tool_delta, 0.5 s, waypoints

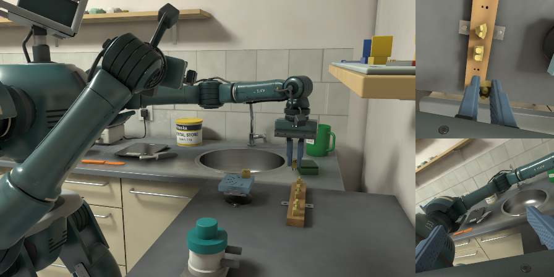R -88 18 683, 6 7 100, 97 23 -7, 110. L 242 281 956, 0 100 -1, -94 0 35, 15. Base. Camera 384, 0 22 98, 100 1 0

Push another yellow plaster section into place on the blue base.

R500500500 L527578485500500564485 B500500500
